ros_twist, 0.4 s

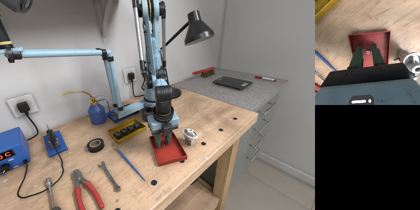R 184 -124 19, -16 6 -99, 34 94 0, 28. Camera 543 -415 416, -70 54 -46, 64 77 -7

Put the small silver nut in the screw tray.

twist: {linear: {x: 0.007, y: -0.004, z: 0.072}, angular: {x: 0.00, y: -0.02, z: 0.00}}
gripper: {position: 0.068}
